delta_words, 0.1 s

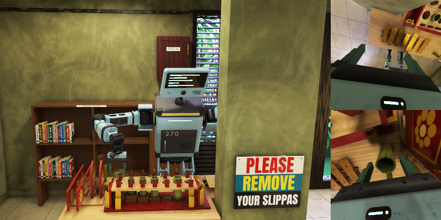R -291 670 1687, 0 100 0, -100 0 -7, 74. L 391 305 1744, 0 100 0, -100 0 -7, 110. Base. Camera 1538, 0 17 99, 100 -1 0

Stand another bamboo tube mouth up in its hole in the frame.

R close 34 B500500500
